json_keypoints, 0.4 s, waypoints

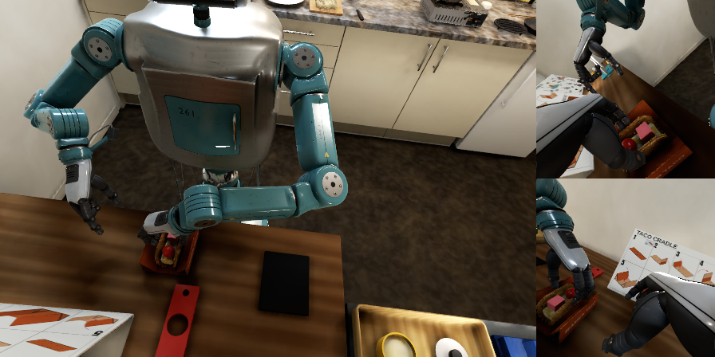R 417 -169 115, 15 40 -91, 98 4 17, 52, tips 15 1 125, 15 93 125, 6 44 74. L 437 -26 68, 0 -1 -100, 0 100 -1, 53, tips 15 -11 124, 21 -79 126, 4 -79 126. Base. Camera 755 197 747, -63 0 -78, -11 99 8
{"right": {"points": [399.6, -216.8, 224.0, 381.7, -170.3, 109.1, 452.3, -167.5, 121.7], "thumb": [15.0, 1.4, 124.5], "index": [15.1, 92.6, 125.4], "middle": [6.2, 43.8, 73.9]}, "left": {"points": [437.1, -25.4, 188.4, 436.6, 10.1, 68.2, 436.9, -62.5, 68.6], "thumb": [15.4, -11.0, 124.4], "index": [20.5, -78.5, 125.5], "middle": [4.1, -78.7, 125.7]}, "base": [0.0, 0.0, 0.000]}

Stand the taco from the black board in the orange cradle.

{"right": {"points": [399.5, -216.8, 224.1, 381.3, -170.3, 109.1, 452.5, -167.5, 121.8], "thumb": [15.2, 1.3, 124.5], "index": [15.7, 92.0, 125.4], "middle": [6.2, 43.8, 74.0]}, "left": {"points": [430.2, 2.6, 248.4, 429.6, 40.5, 128.2, 429.9, -36.9, 128.7], "thumb": [15.4, -10.9, 124.4], "index": [20.5, -82.5, 125.5], "middle": [4.1, -83.2, 125.7]}, "base": [0.1, 0.0, 0.000]}
